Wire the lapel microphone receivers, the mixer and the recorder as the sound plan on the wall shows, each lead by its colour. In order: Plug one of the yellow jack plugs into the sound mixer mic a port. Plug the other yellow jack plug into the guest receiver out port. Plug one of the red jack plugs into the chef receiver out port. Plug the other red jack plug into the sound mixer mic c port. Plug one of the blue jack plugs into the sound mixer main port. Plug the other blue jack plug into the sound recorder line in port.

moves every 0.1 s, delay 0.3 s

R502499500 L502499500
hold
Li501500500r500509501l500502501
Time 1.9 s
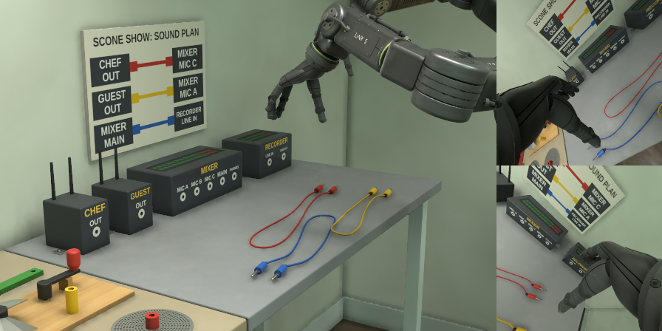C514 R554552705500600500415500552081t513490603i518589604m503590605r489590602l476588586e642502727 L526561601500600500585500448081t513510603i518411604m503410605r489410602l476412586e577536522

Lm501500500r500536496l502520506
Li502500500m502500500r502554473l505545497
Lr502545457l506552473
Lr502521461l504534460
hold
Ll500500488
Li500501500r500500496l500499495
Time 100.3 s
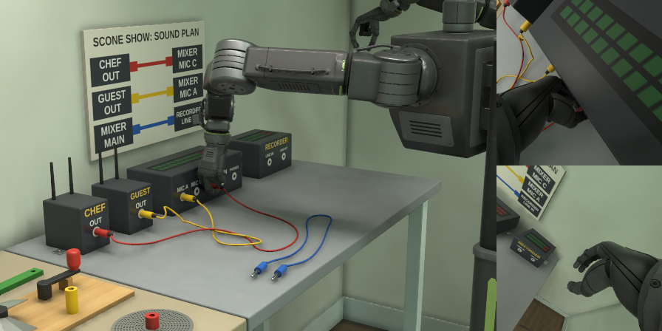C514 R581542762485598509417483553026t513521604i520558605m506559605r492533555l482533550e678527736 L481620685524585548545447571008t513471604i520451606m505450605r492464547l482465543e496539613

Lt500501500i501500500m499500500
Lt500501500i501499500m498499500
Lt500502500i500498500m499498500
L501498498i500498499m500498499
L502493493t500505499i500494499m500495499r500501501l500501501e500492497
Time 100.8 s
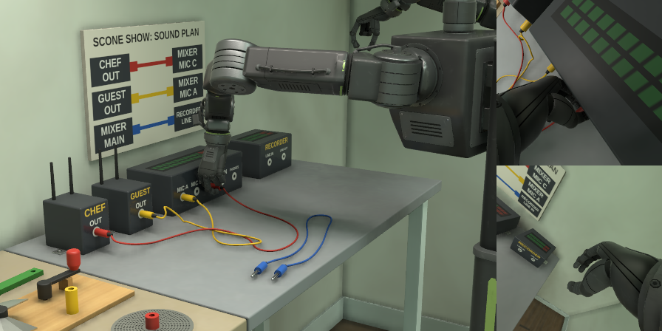C514 R581541762485598509417483553026t513521604i520558605m506559605r492533555l482533550e678527736 L481620684524584548545447571012t513473604i521449607m506449606r492464547l482465543e496539613

L504485487499502500500t500506500i500493499m500493500r500501504l500500502e499486489
L510477480498512502500t500505500i500495499m500495500r500501503l500502504
L517471475495524503500i500498500r500501506l500501502
L521471474493536506500l501502503
L522471476492543507500i500501500m500501500l501501503
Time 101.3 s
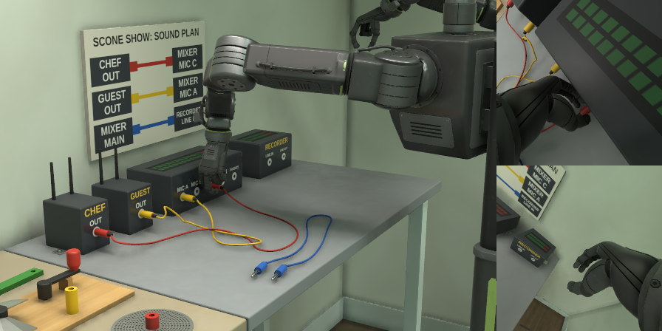C514 R581542762485598509417483553026t513521604i520558605m506559605r492533555l482533550e678527736 L482618682525585547546447571023t513478604i520442606m506442605r492465549l481465544e496537612

L517469479492547509500r500500502e502476480
L510465480493549510500e503475479
L502459481494549511500l500500501
L497454480495548513500
L492448478497545514500
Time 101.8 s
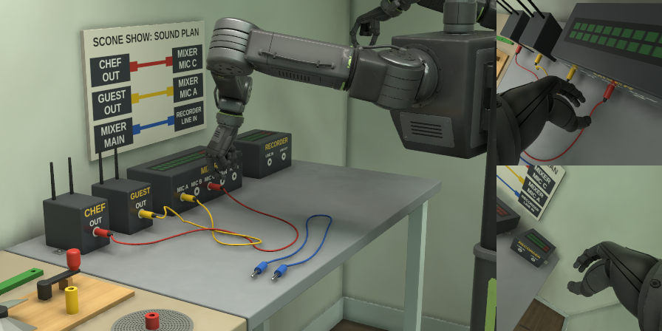C514 R581542762485598509417483553026t513521604i520558605m506559605r492533555l482533550e678527736 L489606673534591525580458543025t513480604i520442605m506442605r492466555l482468549e495528603

L488442475498542516500
L486436473500539517500e512483446
L484432472502537518500e514490442
L483431470504535518500e517496439
L483430469506534517500
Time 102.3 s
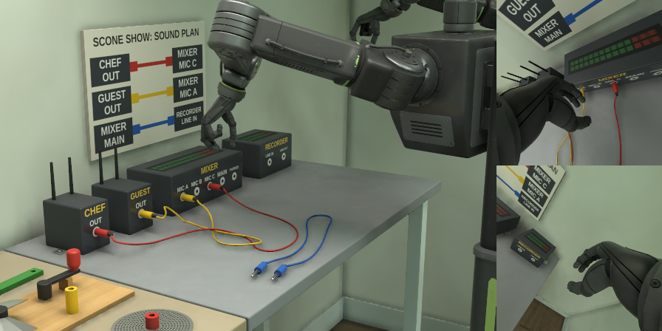C514 R581542762485598509417483553026t513521604i520558605m506559605r492533555l482533550e678527736 L486587664524597501596476487025t513480604i520442605m506442605r492466555l482468550e497519589

L483431469507534517500
L483433470508533516500
L484440473508529514500
L486449477508524511500
L490462483507518508500
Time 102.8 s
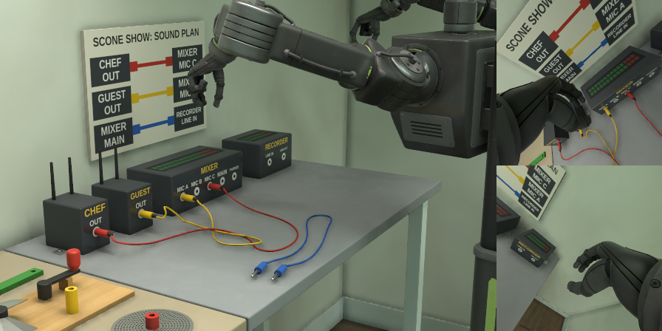C514 R581541762485598509417483553026t513521604i520558605m506559605r492533555l482533550e678527736 L478560653500600502582501443025t513480604i520442605m506442605r492466555l482468550e503518564

L494474488505513505500
L497485492503507503500
L499492496
hold
hold
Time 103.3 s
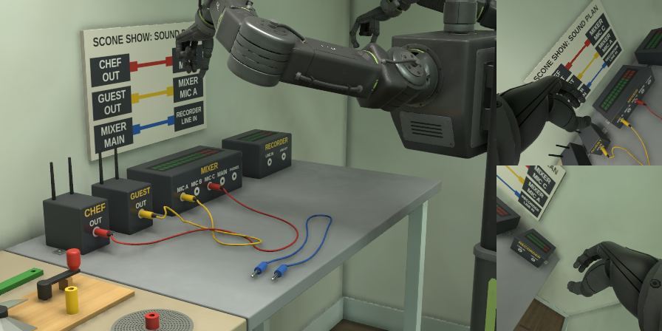C514 R581541762485598509417483553026t513521604i520558605m506559605r492533555l482533550e678527736 L473543646490599513561517423025t513480604i520442605m506442605r492466555l482468550e507526552

hold
hold
B499501506
B496504517
B493507530
B490509542
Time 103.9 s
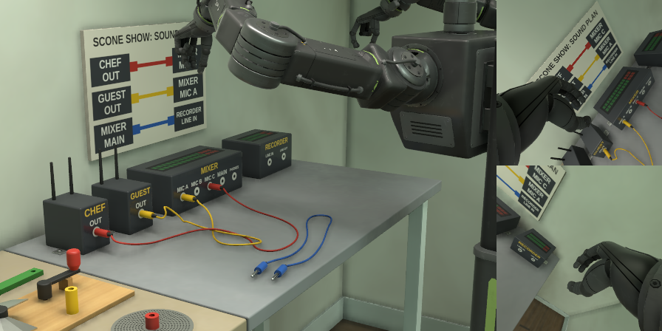C514 R581541762485598509417483553026t513521604i520558605m506559605r492533555l482533550e678527736 L473542645489598514560518422025t513480604i520442605m506442605r492466555l482468550e508526551

B488511553
B485513562
B484514569
B482515574
B481515577
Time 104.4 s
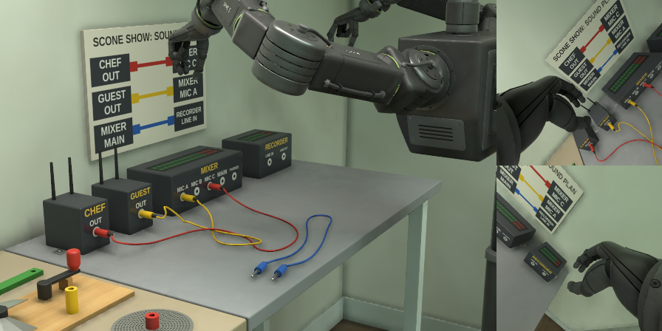C514 R562541749484598507410483541026t513521604i520558605m506559605r492533555l482533550e664527737 L471542618487598512571518432025t513480604i520442605m506442605r492466555l482468550e517527532

B481516579
B482515578
B483515574
B484514569
B485513561
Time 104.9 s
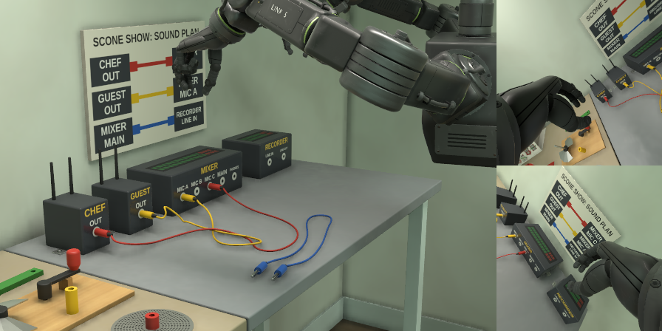C514 R530541715483598503403483514026t513521604i520558605m506559605r492533555l482533550e633527733 L480542564484598509587518454025t513480604i520442605m506442605r492466555l482468550e547527496

B487511552
B490509542
B494506531
B496503518
hold
